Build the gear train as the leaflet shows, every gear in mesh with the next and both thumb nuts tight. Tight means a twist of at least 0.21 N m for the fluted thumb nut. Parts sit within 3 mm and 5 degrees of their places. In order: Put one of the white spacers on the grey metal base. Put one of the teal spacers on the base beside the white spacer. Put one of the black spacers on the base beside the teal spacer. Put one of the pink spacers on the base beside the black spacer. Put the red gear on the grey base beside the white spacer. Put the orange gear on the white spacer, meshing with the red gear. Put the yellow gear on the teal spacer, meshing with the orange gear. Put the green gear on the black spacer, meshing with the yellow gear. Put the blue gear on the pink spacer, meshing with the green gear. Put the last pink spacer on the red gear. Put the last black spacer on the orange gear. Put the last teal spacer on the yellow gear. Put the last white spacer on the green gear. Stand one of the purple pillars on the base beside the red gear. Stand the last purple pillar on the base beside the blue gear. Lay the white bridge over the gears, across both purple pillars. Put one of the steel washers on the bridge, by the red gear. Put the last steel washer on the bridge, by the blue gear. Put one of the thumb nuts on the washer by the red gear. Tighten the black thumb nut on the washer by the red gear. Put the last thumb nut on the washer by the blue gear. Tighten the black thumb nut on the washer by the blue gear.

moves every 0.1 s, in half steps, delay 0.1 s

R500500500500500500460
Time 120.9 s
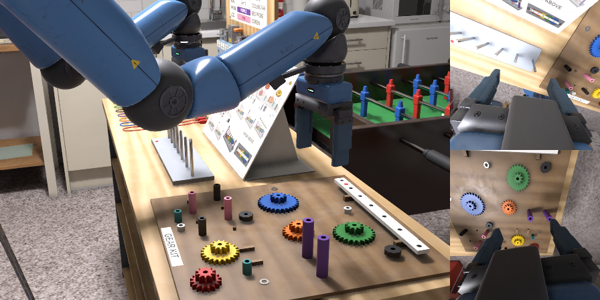C520 R541586472500600500545500411094e477546427 L478586570500600500545500410094e419553522

R504504486501502498460 L486502508500496500500
R512510463502502497460 L467506520500490500500
R522518439504504493500 L444510532500484500500
R528524419505506491500 L425512542500480500500
R530528409504508489460 L412514544500476500500
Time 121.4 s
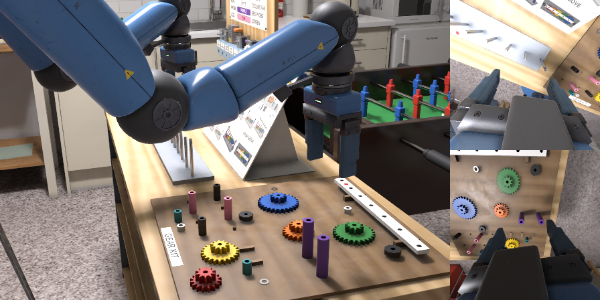C520 R545590459504600503542501409067e475551420 L467589576500600500554500416094e413555523

R531528407504506489460 L410514540500476500500
R531528407503506490500 L406516535500476500500
R534528406503508490500 L406516531502476501500
R534530406503508488500 L405516528502476501500
R533528408503506488500 L403516524500476500500
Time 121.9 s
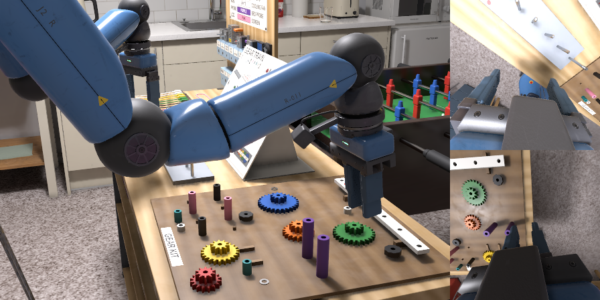C520 R554598434515599506536500407027e471556407 L441593586501600500572500431094e401560522

R531528407504506489500 L403516520499476502500
R532528405504508489500 L401514519499476502500
R532528405502508489500 L402516517500476500500
R533528408502506489500 L405514517502476501500
R533528408503506488500 L421512512501480503500
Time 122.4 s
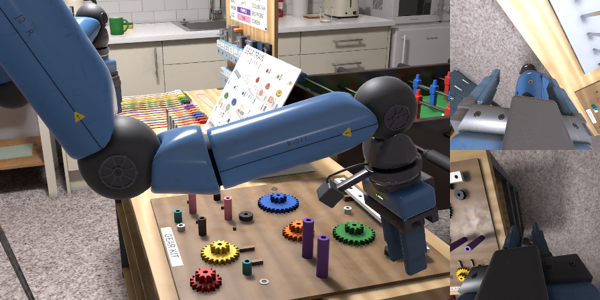C520 R563606408525596508530500405027e469558397 L414597591501600500586499449094e391562519

R532526410503508488500 L442510508501486503500
R526522423503506490500 L467506504500492500500
R521516443501504494500 L487502502
R512510468500502496500
R504502489499502497500
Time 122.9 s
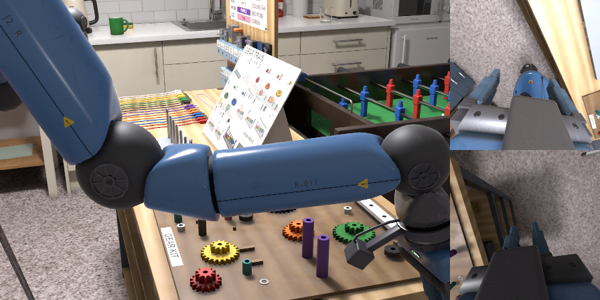C520 R570612390533594509525501403027e471557391 L406599592501600500590499456094e388563518

hold
R499498502
hold
hold
B500501500
B502505501
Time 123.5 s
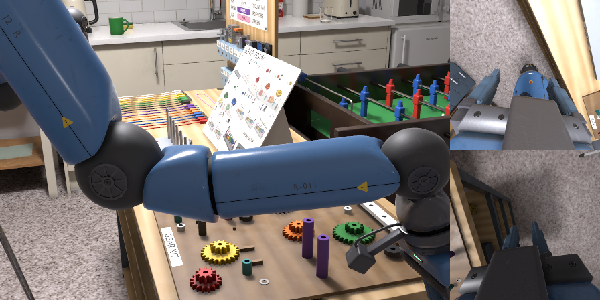C520 R570612390533594509525500403027e470558391 L406599593501600500590500456094e388563518

B506514503
B510523505
B514532507
B517540509
B520547510
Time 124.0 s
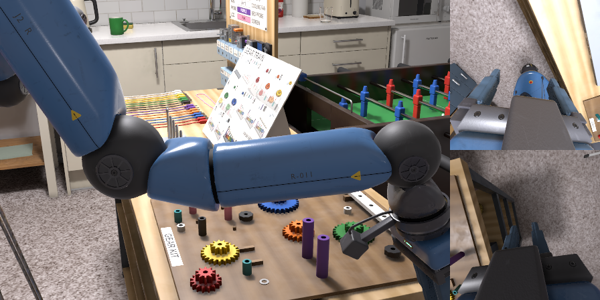C520 R570612402533594510526501403027e470558402 L403598602500600500590500457094e386563528

B522553511
B523557512
B524560513
B526561514
L499500502 B526562514
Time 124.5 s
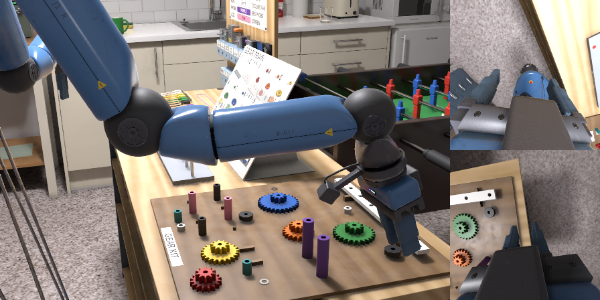C520 R568612447533594511531500405027e469557446 L392599639501600500592500461094e378563567

B525561513
B524558513
B523553512
B520548510
B517542509
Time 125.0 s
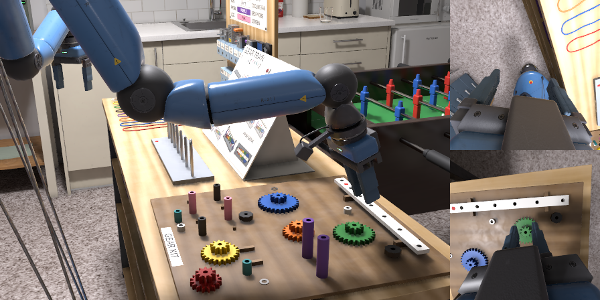C520 R565611487532594512535500406027e466558477 L380599671501600500594499466094e370563595

B514534508
R501500496 B511525506
B507517503
B503508501
hold
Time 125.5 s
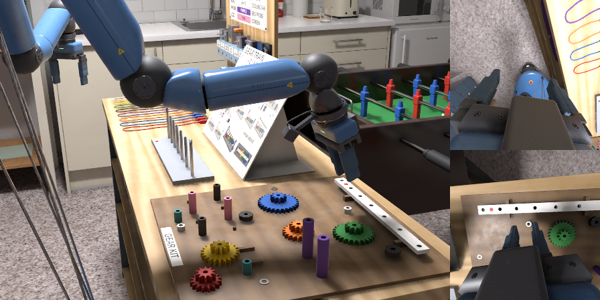C520 R562611511532594512538500407027e464557498 L372599690501600500595499468094e365563613

hold
hold
hold
hold
hold
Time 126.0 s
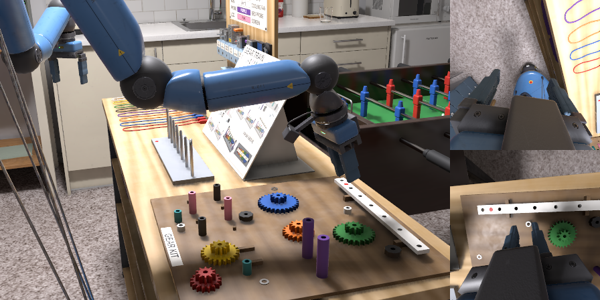C520 R562612509532594513538500407027e464557498 L373598689500600500595500468094e365563613

hold
hold
hold
R502514494
R505526494
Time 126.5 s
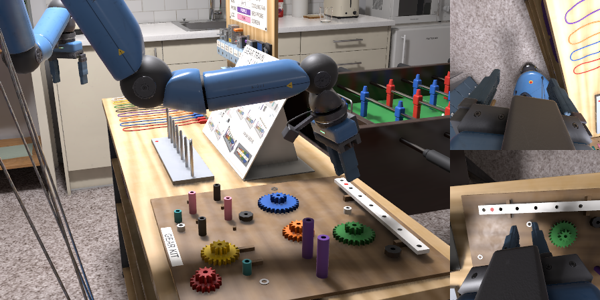C520 R562612510532594513538500407027e464557498 L373599689501600500595500468094e365563613

R505528494500498500500
R505524494
R501514496
hold
hold
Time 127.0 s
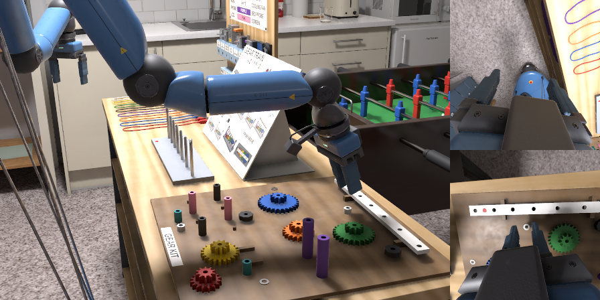C520 R563618508531594513538500408027e465557497 L373599689500600500595500468094e365563613

R500498500
hold
hold
hold
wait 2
R502516501
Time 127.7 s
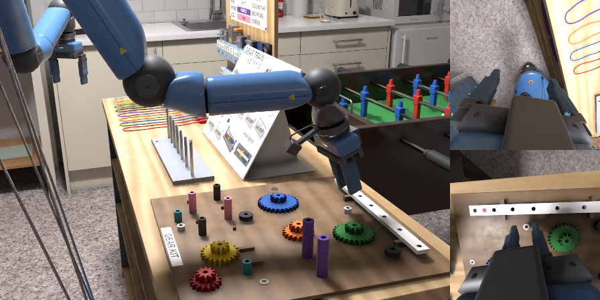C520 R563618508531594513538500408027e465557497 L373599689501600500595500468094e365563613

R502534501
R500544500
R500542500
R500534500
R500524500
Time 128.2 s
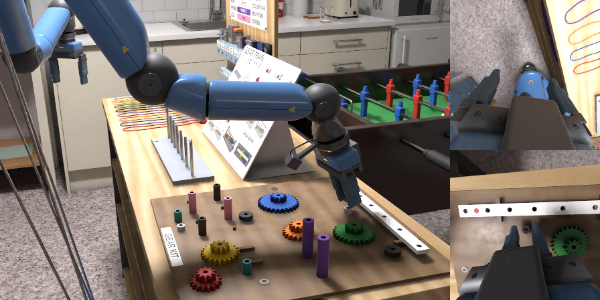C520 R564628508531594513538500408027e467556497 L373599689501600500595500468094e365563613

R500512500
R500504500
R498502499
hold
R500500500500500500473
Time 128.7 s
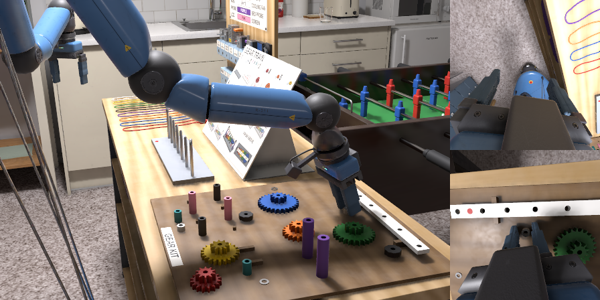C520 R564630508531594513538500408027e468555497 L373599689501600500595500468094e365563613

hold
hold
hold
hold
hold
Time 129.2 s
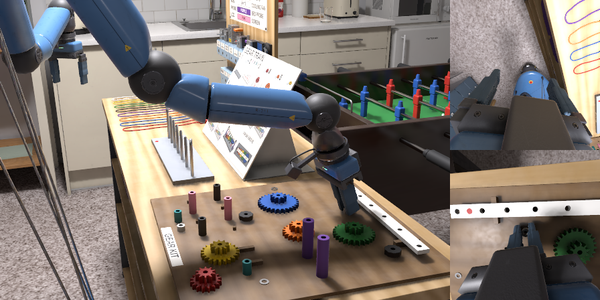C520 R564630508531594513538500408014e468555497 L373599689501600500595500468094e365563613

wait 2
R497476500
R495454504
R488454509
R479464517
R463474532
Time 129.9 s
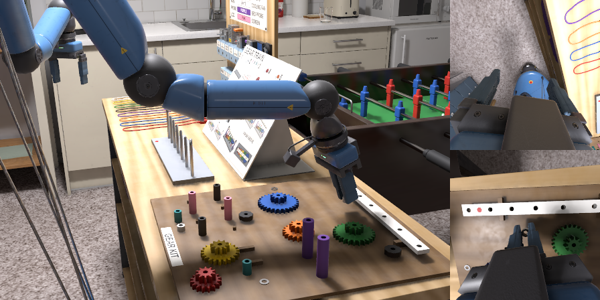C520 R562622510532594513538500408014e463558498 L373599689501600500595500468094e365563613

R446480547
R432484559500502500500
R423484567
R419486569
R420486570
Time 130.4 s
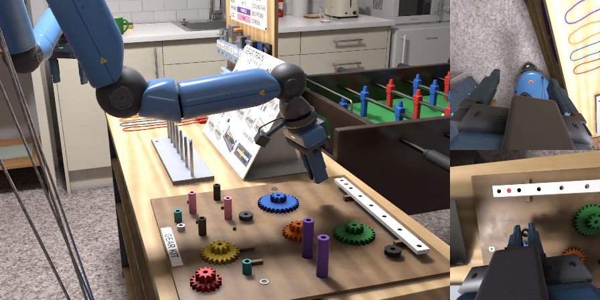C520 R545617525532594513537500407014e446564501 L373599689500600500595500468094e365563613

R420486570
R420486570
R422486571
R422486574502502501500
R424486572
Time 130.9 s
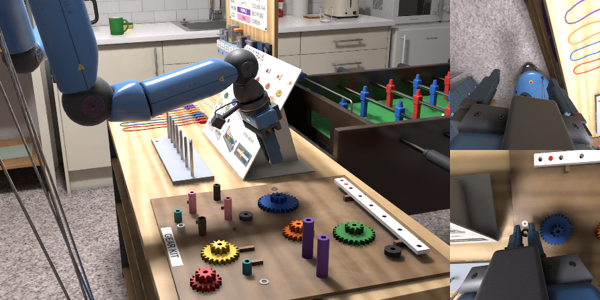C520 R525613542532594513537500407014e434566501 L373599689500600500595500468094e365563613

R424484572
R424484575
R426486576500500500500
R428486576
R427486578
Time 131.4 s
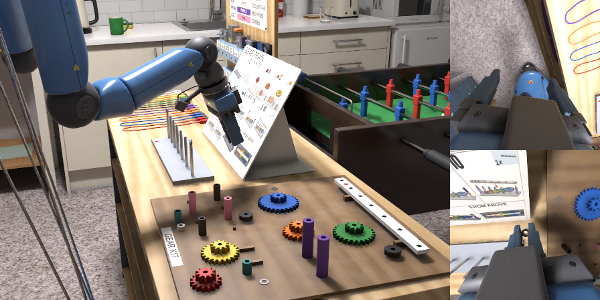C520 R504609562533594512536500407014e428567500 L372599689500600500595500468094e365563613

R429484579
R430484580
R434486583500502503500
R435488584
R437490585
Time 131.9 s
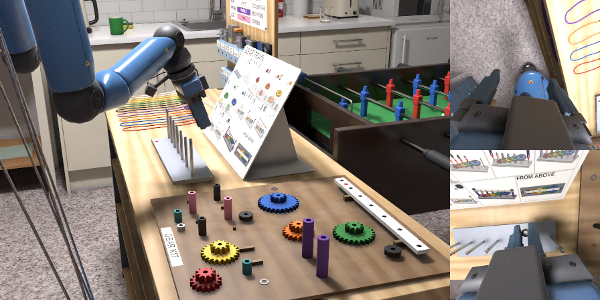C520 R482604586532594512535500406014e429566511 L372599689500600500595500468094e365563613

R438494586
R440498587500500500500
R443500583
R456500567
R472500546502500501500
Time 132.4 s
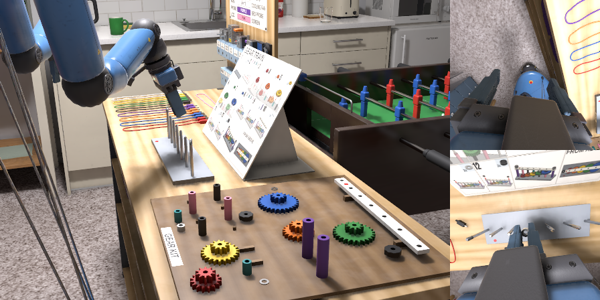C520 R466604609533594511535499406014e429561527 L372599689500600500595500468094e365563613

R484500523
R495500506
hold
hold
hold
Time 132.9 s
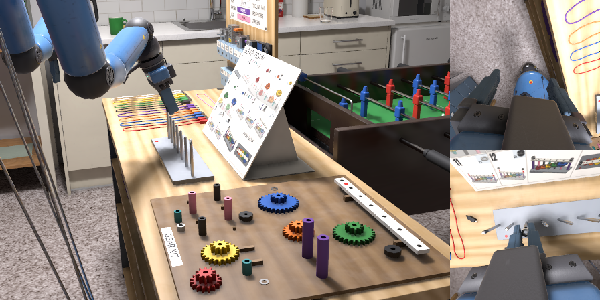C520 R463604614532594512535500406014e429560529 L373599689501600500595500468094e365563613

hold
R503514502
R505528504
R503530502
R502530501
